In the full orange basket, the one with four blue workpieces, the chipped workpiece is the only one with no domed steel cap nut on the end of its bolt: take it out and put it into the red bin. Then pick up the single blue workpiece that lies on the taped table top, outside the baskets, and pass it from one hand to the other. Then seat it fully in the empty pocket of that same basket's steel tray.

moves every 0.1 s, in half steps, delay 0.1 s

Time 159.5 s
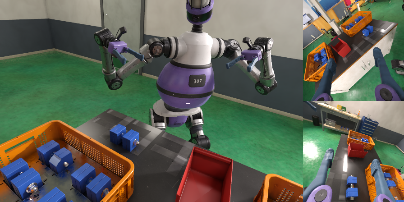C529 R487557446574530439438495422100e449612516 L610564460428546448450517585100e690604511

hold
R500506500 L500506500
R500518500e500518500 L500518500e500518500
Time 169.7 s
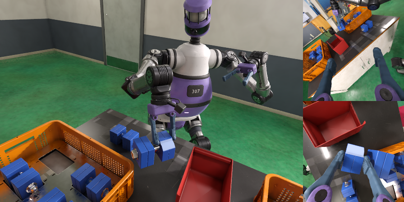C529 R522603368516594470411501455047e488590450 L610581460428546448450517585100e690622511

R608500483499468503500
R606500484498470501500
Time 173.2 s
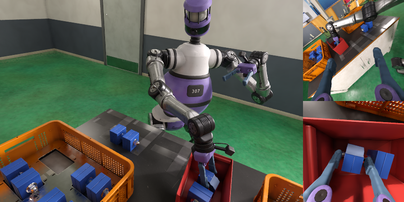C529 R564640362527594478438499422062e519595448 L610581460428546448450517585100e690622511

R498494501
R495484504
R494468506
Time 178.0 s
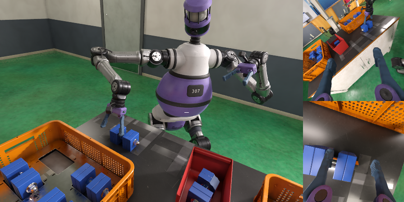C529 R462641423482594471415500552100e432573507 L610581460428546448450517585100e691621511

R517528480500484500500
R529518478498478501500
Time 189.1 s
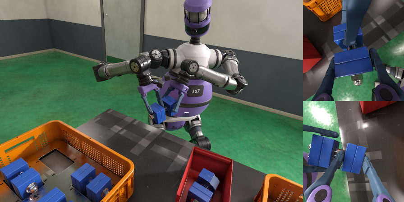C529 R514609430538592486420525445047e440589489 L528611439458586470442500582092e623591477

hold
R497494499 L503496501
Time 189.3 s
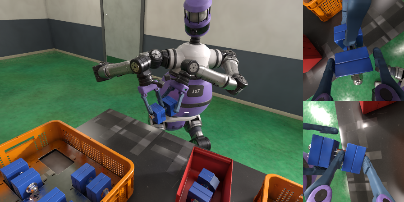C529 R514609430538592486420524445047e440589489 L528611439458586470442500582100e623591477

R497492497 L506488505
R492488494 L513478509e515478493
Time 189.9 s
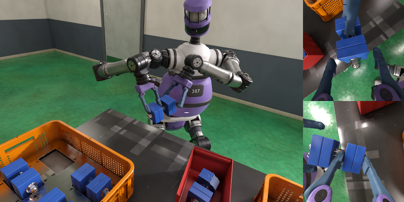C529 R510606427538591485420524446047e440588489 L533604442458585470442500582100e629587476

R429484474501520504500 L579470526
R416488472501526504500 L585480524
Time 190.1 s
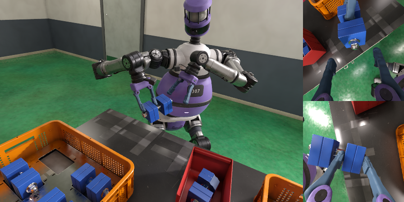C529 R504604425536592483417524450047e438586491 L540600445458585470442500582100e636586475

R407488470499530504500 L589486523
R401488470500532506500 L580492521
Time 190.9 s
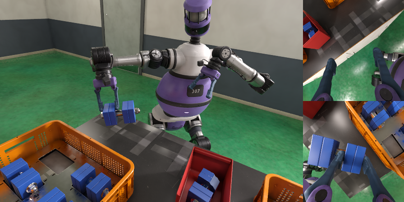C529 R458601410513595471401513498047e435580498 L567596452458585470442500582100e659589478

R399490471500534508500
R401490470500532508500
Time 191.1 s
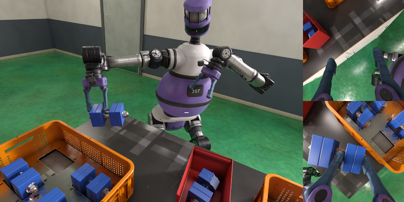C529 R450601408508595469401511508047e435580497 L567596452458586470442500582100e659589478

R400490468498532507500
R401490470498534507500
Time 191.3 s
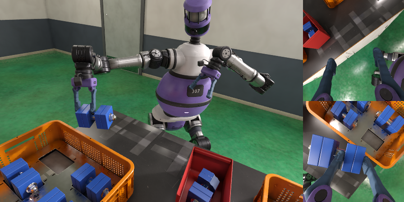C529 R438600404501595469402508520047e437582494 L567596452458586470442500582100e659589478

R403492469498534507500
R410500471498530507500
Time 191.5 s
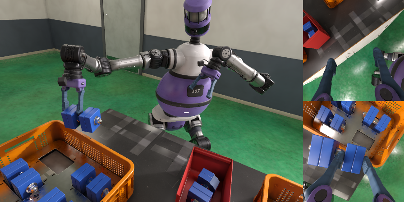C529 R427599401495595469406505533047e439583489 L567596452458586470442500582100e659589478

R421514474498526507500
R436532476498520507500 L501500502
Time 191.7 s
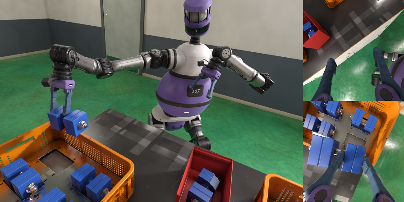C529 R416600398489595470410503544047e442582484 L567596452458586470442500582100e659589478

R454550479499514504500
R469566482499508503500
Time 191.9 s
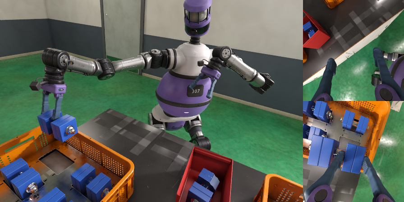C529 R409604395484594471414501551047e445582480 L567596452458586470442500582100e659589478

R483578484
R492578488
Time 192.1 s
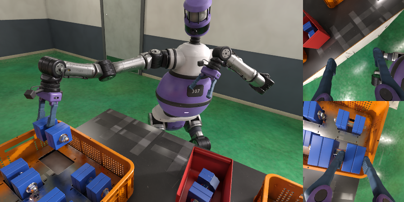C529 R405611393482594472416500554047e446583479 L567596452458586470442500582100e659589478

R497566490
R498546494
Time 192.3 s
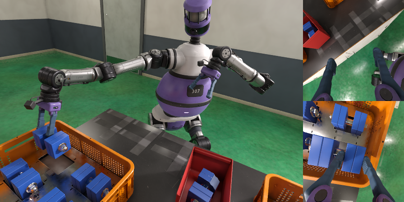C529 R403623392481594472416500554047e446587479 L567596452458586470442500582100e659589478

R499530498
R501516497
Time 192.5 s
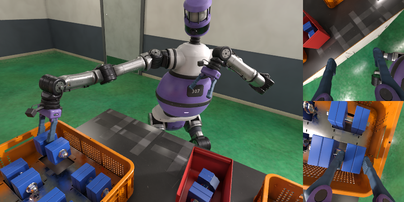C529 R403627391481594472416500554047e447588478 L567596452458586470442500582100e659589478

hold
hold
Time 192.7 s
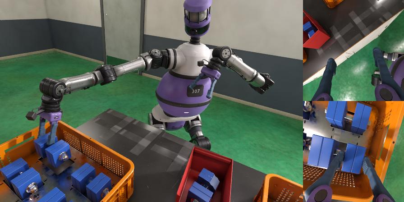C529 R403629391481594472416500554047e447589478 L567596452458586470442500582100e659589478

R501494502
hold
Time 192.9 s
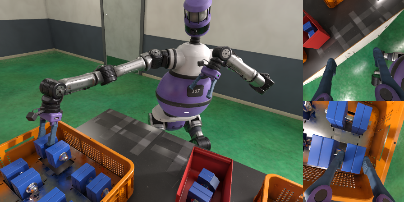C529 R403629391481594472416500554047e447589478 L567596452458586470442500582100e659589478

hold
R503494501497500499500
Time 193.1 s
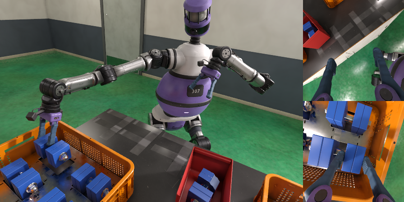C529 R403629391481594472416500554047e447589478 L567596452458586470442500582100e659589478

hold
hold
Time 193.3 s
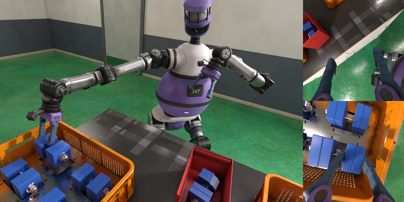C529 R403629391481594471416500554047e447589479 L567596452458586470442500582100e659589478

hold
R502498499
R502502499
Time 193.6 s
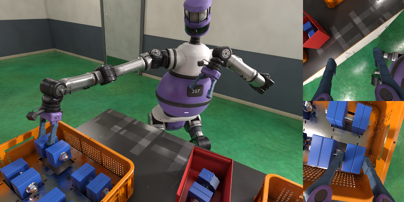C529 R403629391482594471416500554047e447589479 L567596452458586470442500582100e659589478

R502508499
R502512499
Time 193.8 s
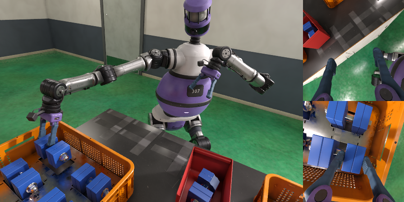C529 R403630391482594471416500554047e447589479 L567596452458586470442500582100e659589478

R503516501499502498500
R501518502
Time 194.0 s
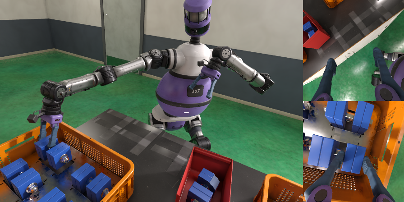C529 R403632391482594471416500554047e447590479 L567596452458586470442500582100e659589478

R500520500
R500518500
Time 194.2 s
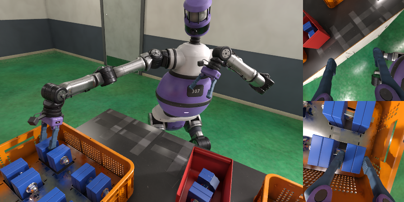C529 R403635391482594472416500555047e447591479 L567596452458586470442500582100e659589478

R501514502
R501510502
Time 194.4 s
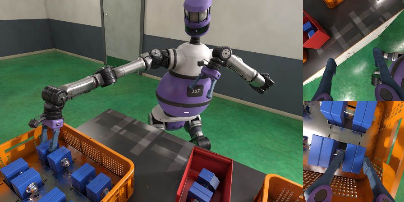C529 R403637391482594472416500555047e447592479 L567596452458586470442500582100e659589478

R502504499
R502502499
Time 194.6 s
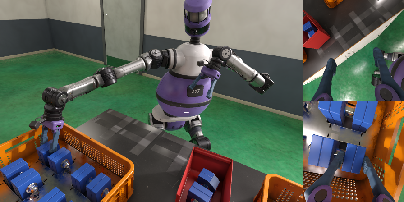C529 R403639391482594472416500555047e447592479 L567596452458586470442500582100e659589478

hold
hold
R500500500500500500515
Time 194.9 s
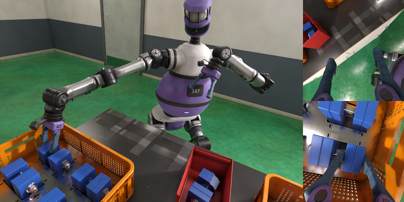C529 R403639391482594472416500555047e447592479 L567596452458586470442500582100e659589478

hold
hold
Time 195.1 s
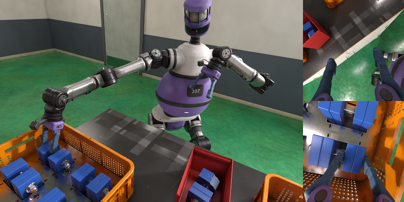C529 R403639391481594472416500555047e447592479 L567596452458586470442500582100e659589478

hold
hold
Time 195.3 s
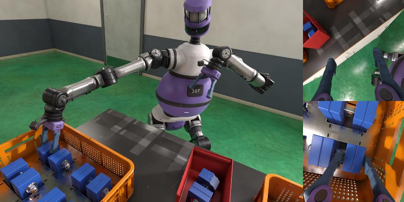C529 R403639391482594472416500555062e447592479 L567596452458586470442500582100e659589478

hold
R501498502
R501494504
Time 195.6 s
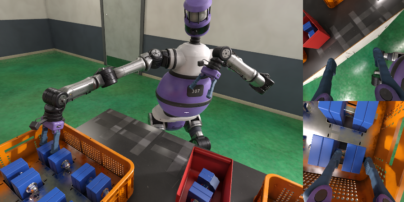C529 R403639391482594472416500555062e447592479 L567596452458586470442500582100e659589478

R502484506
R505472509
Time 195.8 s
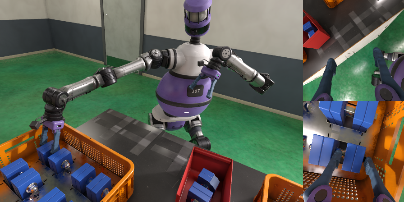C529 R403638391482594472416500555062e446592480 L567596452458586470442500582100e659589478

R510456514
R512442517
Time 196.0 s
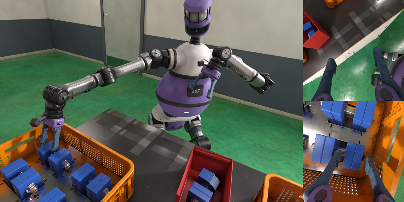C529 R404636392482594472416500555062e445592481 L567596452458586470442500582100e659589478

R515428521
R516418524
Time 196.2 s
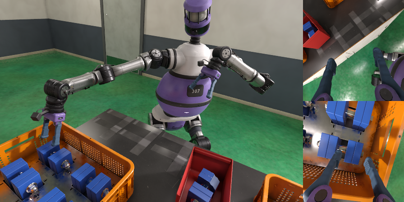C529 R406627395481594472416500555062e442588485 L567596452458586470442500582100e659589478

R517414526
R516416524
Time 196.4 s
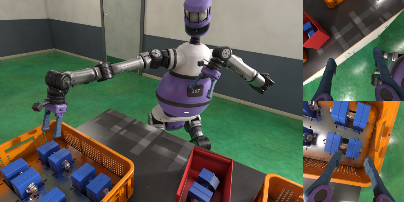C529 R407620397481594471416500555062e441587487 L567596452458586470442500582100e659589478

R515426521
R512438519
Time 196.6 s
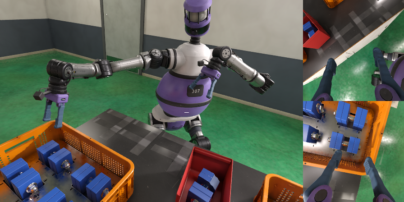C529 R409608400481594471416500555062e440583489 L567596452458586470442500582100e659589478

R509454514
R505470509
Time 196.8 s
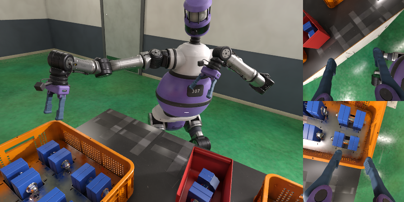C529 R410602402481594472416500555062e439582489 L567596452458586470442500582100e659589478

R504486505
R501494502
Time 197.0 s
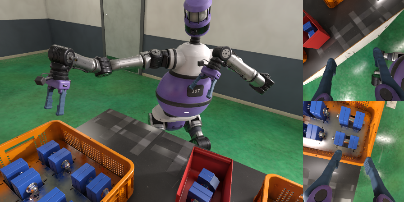C529 R411600403482594472416500555062e439582489 L567596452458586470442500582100e659589478

hold
hold
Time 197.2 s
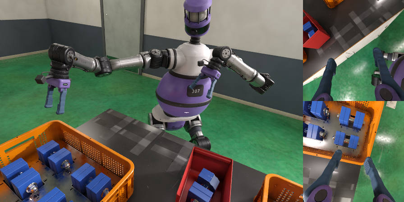C529 R411599403482594472416500555062e439582489 L567596452458586470442500582100e659589478

R500502500
hold
